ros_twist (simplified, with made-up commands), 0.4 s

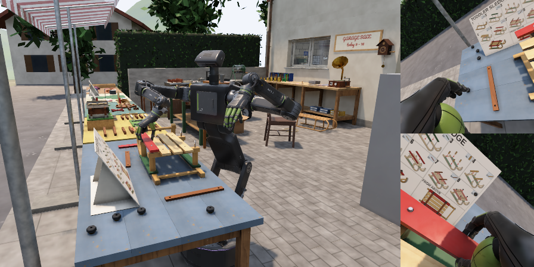R 513 -99 176, 0 -1 -100, 87 -49 1, 39, tips 14 20 124, 23 74 125, 7 74 125, -10 43 56, -22 42 51. L 383 385 311, 0 0 -100, -100 9 0, 96, tips 15 12 123, 21 -106 124, 4 -106 125, -13 -107 122, -28 -104 102. Base. Camera 1470 1064 592, -75 -61 -25, -63 78 0

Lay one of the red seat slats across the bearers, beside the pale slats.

right_twist: {linear: {x: 0.001, y: -0.001, z: -0.064}, angular: {x: -0.01, y: -0.02, z: 0.00}}
right_gripper: {position: 0.025}
right_thumb: {thumb_x: 0.000, thumb_y: 0.000, thumb_z: 0.000}
right_index: {index_x: 0.000, index_y: 0.000, index_z: 0.000}
right_middle: {middle_x: 0.000, middle_y: 0.000, middle_z: 0.000}
right_ring: {ring_x: 0.000, ring_y: 0.000, ring_z: 0.000}
right_little: {little_x: 0.000, little_y: 0.000, little_z: 0.000}
left_twist: {linear: {x: 0.000, y: 0.000, z: 0.000}, angular: {x: 0.00, y: 0.00, z: 0.00}}
left_gripper: {position: 0.096}
left_thumb: {thumb_x: 0.000, thumb_y: 0.000, thumb_z: 0.000}
left_index: {index_x: 0.000, index_y: 0.000, index_z: 0.000}
left_middle: {middle_x: 0.000, middle_y: 0.000, middle_z: 0.000}
left_ring: {ring_x: 0.000, ring_y: 0.000, ring_z: 0.000}
left_little: {little_x: 0.000, little_y: 0.000, little_z: 0.000}
cmd_vel: {linear: {x: 0.000, y: 0.000}, angular: {z: 0.000}}
